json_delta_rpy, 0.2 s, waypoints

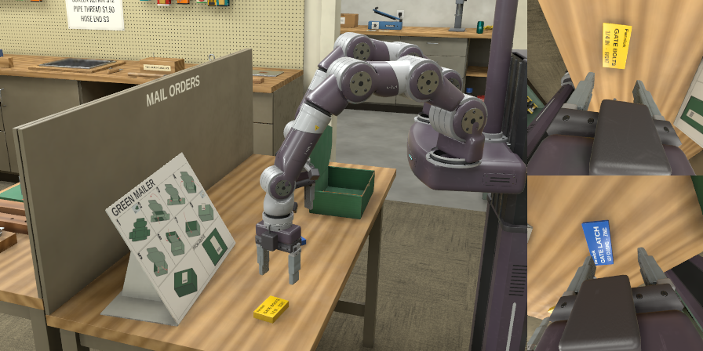R 456 41 89, 0 -1 -100, -68 -73 1, 78. L 460 409 80, -1 -1 -100, 91 -42 -1, 72. Base. Camera 296 1614 752, 15 -93 -34, -99 -16 -1

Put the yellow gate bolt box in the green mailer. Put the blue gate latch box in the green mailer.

{"right": {"position": {"x": 23.6, "y": 25.8, "z": -10.2}, "rotation": {"roll": 0.4, "pitch": -0.4, "yaw": -5.0}}, "left": {"position": {"x": 10.5, "y": 31.5, "z": -3.8}, "rotation": {"roll": 0.4, "pitch": -0.4, "yaw": 5.0}}, "base": {"forward": 0.0, "left": -0.2, "turn_left": 0.0}}
